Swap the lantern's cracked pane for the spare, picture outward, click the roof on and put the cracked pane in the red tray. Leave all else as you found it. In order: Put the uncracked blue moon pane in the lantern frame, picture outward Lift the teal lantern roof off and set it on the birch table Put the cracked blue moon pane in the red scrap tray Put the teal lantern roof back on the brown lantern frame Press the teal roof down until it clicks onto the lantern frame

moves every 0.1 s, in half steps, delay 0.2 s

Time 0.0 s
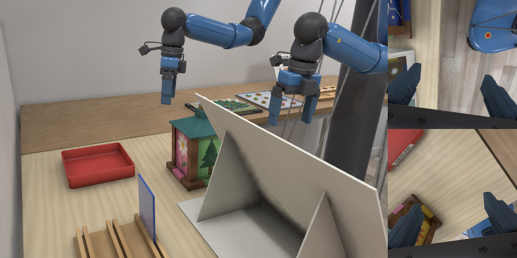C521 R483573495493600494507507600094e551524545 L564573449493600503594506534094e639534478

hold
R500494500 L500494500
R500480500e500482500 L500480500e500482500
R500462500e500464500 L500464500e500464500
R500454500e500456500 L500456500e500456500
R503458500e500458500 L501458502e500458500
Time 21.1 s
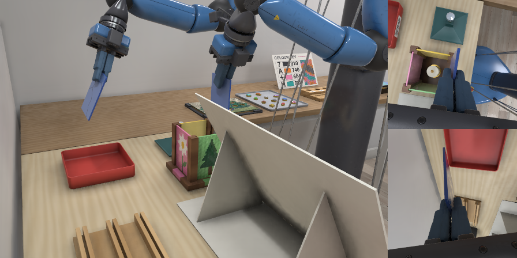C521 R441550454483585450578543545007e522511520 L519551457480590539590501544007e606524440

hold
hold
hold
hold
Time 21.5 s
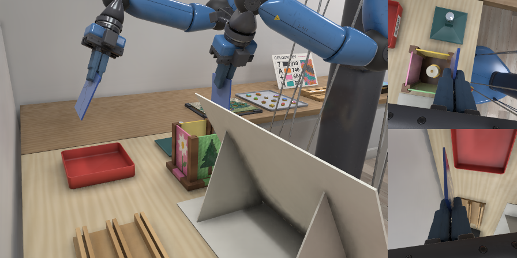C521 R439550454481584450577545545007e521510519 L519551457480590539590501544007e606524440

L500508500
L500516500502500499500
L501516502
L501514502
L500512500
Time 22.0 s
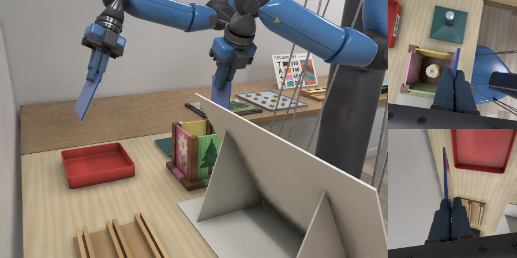C521 R439550453481584450577545545007e521510519 L519553457481590540590500544007e606524440

L500510500
hold
hold
hold
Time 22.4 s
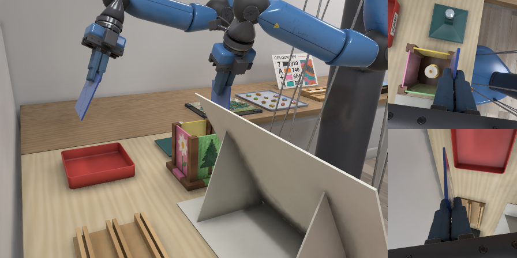C521 R439550453481584450577545545007e521510519 L519556457481590540590500544007e607524440

hold
hold
L501498502
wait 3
L501514502
L501532502
L500552500
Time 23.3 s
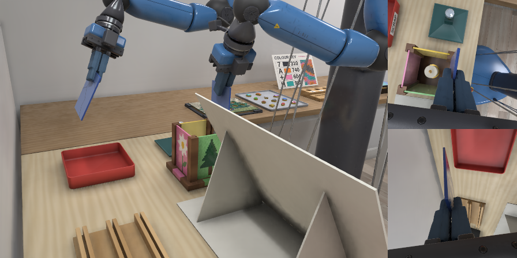C521 R439550453481584450577545545007e521510519 L519557457480590539590500544007e608524440

L500568500
L500576500
L500574500
L503564500
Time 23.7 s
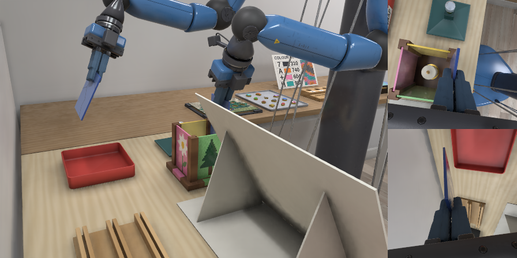C521 R439550453481584450577545545007e521510519 L519568457481590540590500544007e609524440

L503550500
L500534500
L500520500
hold
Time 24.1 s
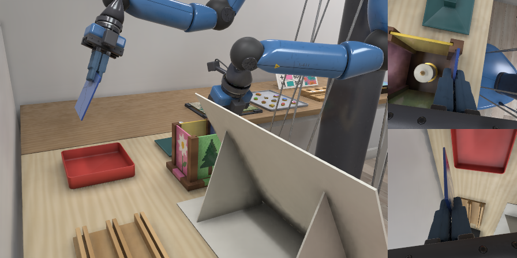C521 R439550453481584450577545545007e521510519 L519583457480590540590500544007e610524440

hold
hold
L501502502500500500500
L501502502500500500519
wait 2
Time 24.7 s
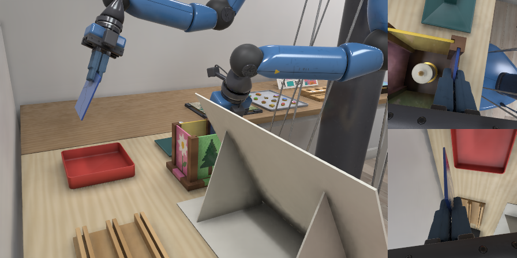C521 R439550453481584450577545545007e521510519 L519585457480590540590500544007e610524440

hold
hold
hold
hold
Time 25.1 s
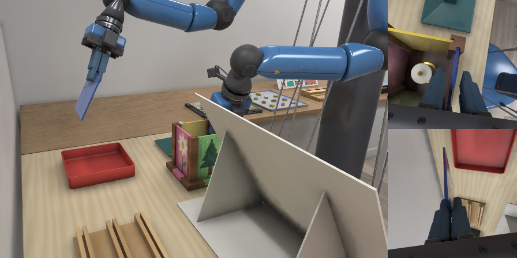C521 R439550454481584450577545545007e521510519 L519585458480590540590500544026e610524440

hold
L500482497
L502464496500500500534
L505448493
L503440495
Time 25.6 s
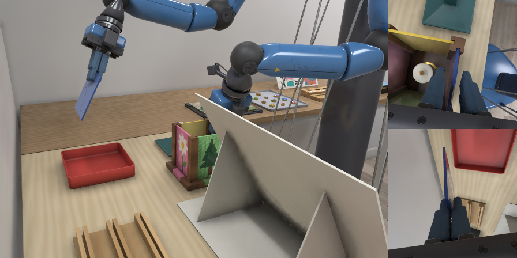C521 R439550453481584450577545545007e521510519 L519582457480590540590500544026e610524440

L492452509501502502500
L480472529501506502500
L462490554501508504500
L449504570502508506500
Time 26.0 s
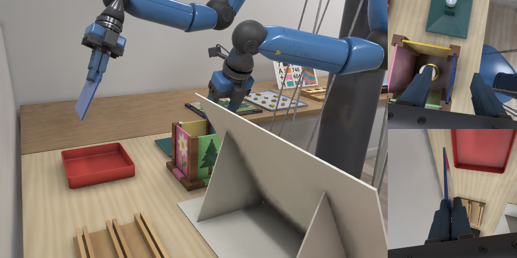C521 R439550453481584450577545545007e521510519 L518571458480589540590501543060e610524440

L445514578
L445522578
L448532576500498497500
L453538572499496496500
